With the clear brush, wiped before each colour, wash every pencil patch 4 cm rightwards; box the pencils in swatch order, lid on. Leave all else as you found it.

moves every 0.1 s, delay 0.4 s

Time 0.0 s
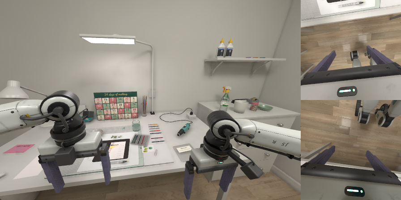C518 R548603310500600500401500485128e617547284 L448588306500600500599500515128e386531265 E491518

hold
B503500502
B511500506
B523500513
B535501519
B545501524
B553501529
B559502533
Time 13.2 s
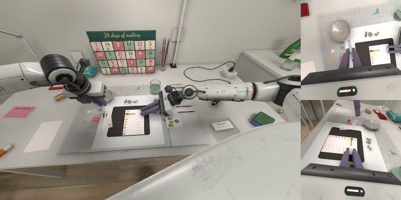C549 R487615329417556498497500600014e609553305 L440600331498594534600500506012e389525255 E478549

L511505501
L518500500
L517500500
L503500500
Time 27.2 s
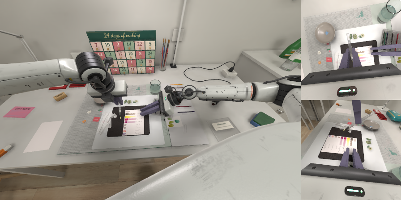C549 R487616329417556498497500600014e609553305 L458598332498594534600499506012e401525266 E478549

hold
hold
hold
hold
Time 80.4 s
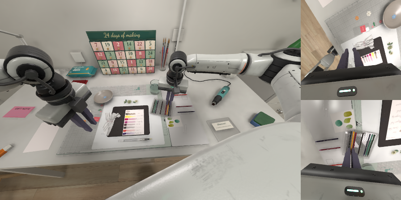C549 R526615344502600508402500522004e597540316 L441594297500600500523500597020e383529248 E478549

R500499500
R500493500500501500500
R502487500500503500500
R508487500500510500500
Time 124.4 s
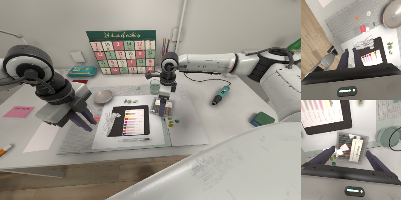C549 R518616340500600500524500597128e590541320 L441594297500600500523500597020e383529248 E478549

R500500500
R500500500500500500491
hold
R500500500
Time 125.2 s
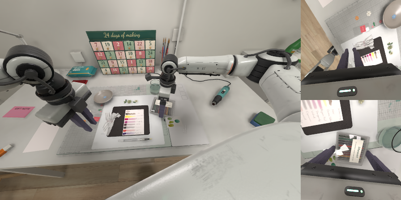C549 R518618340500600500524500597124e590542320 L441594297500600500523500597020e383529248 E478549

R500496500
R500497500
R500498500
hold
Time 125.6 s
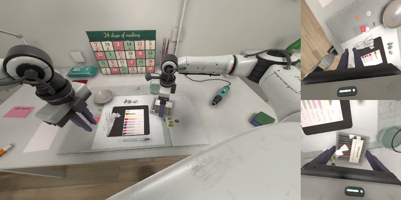C549 R518617340500600500524500597123e590542320 L441594297500600500523500597020e383529248 E478549

hold
hold
hold
hold
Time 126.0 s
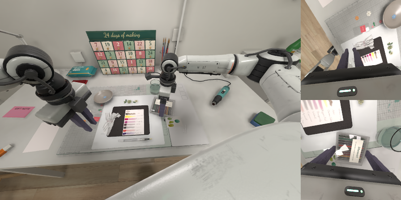C549 R518616340500600500524500597123e590541320 L441594297500600500523500597020e383529248 E478549

hold
R500500500
R500502500
R500503500
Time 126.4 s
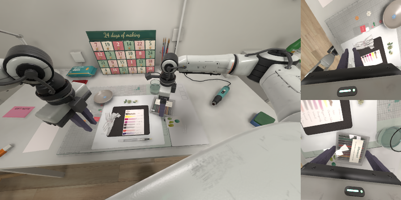C549 R518616340500600500524500597123e590541320 L441594297500600500523500597020e383529248 E478549

R500503500500500500510
hold
hold
hold
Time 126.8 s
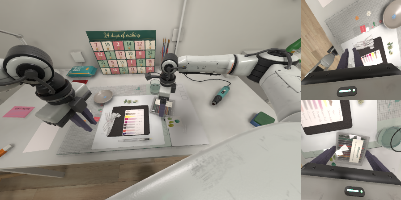C549 R518617340500600500524500597123e590541320 L441594297500600500523500597020e383529248 E478549

hold
hold
hold
hold
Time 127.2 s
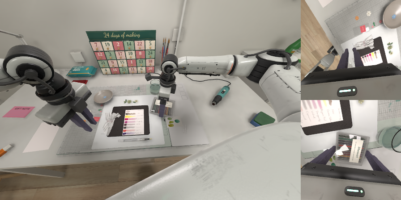C549 R518618340500600500524500597123e590542320 L441594297500600500523500597020e383529248 E478549

hold
hold
R500499500
R500493500
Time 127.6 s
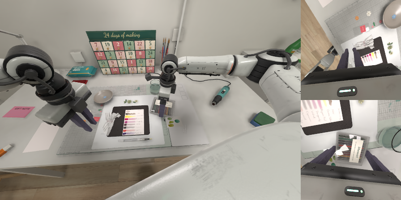C549 R518618340500600500524500597128e590542320 L441594297500600500523500597020e383529248 E478549

R501485499
R505473498
R512465495
R525466490
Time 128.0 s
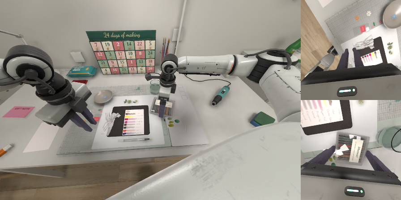C549 R518617340500600500524500597128e590542320 L441594297500600500523500597020e383529248 E478549

R536473486
R542478484
R544479483
R543481483
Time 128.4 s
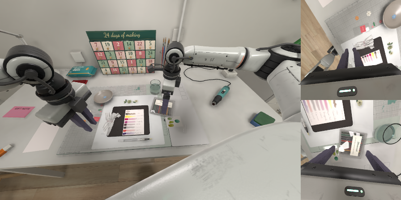C549 R522605339500600500524500597128e593538318 L441594297500600500523500597020e383529248 E478549

R539483484
R529488488
R518492493
R509496497
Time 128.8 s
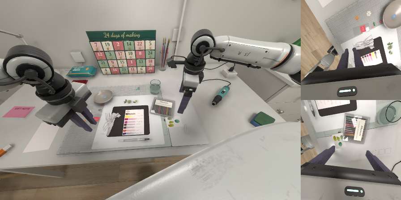C549 R540595332500600501524499597128e609534308 L441594297501600500523500597020e383529248 E478549

hold
hold
hold
hold
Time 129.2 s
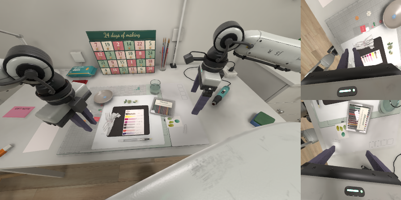C549 R551590327500600500524500597128e619534297 L441594297501600500523500597020e383529248 E478549

hold
hold
hold
hold
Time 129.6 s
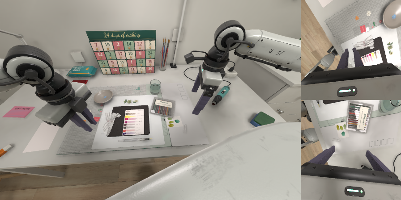C549 R552590327500600500524500597128e619534296 L441594297500600500523500597020e383529248 E478549

hold
hold
hold
hold
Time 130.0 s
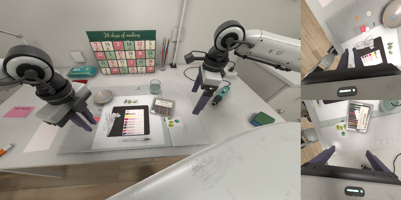C549 R552590327500600500524500597128e619534297 L441594297500600500523500597020e383529248 E478549

hold
hold
hold
hold
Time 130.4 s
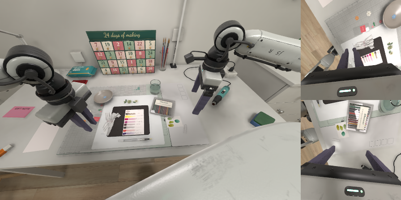C549 R552590327500600500524500597128e619534297 L441594297500600500523500597020e383529248 E478549

hold
hold
hold
hold
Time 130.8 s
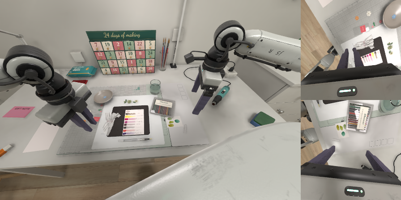C549 R552590327500600500524500597128e619534297 L441594297500600500523500597020e383529248 E478549

done
